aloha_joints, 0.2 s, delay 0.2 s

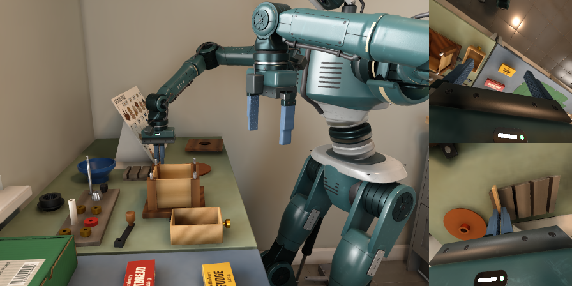R joints 95 57 -124 88 -86 60 -40, 471 -367 54, 0 0 -100, 93 -36 0, 5. L joints 97 49 -81 119 -79 100 -108, 379 174 281, 0 0 -100, 0 100 0, 110. Torso joints 432. Base. Camera 735 728 444, -38 -88 -28, -92 40 0
[1.686, 0.850, -1.420, 2.083, -1.387, 1.738, -1.886, 1.00, 1.652, 0.990, -2.166, 1.537, -1.495, 1.046, -0.690, 0.04, 0.432, 0.000, 0.000, 0.000]

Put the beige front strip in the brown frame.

[1.684, 0.851, -1.421, 2.085, -1.390, 1.736, -1.886, 1.00, 1.824, 0.994, -2.134, 1.715, -1.474, 1.207, -0.538, 0.00, 0.433, 0.000, 0.000, 0.000]
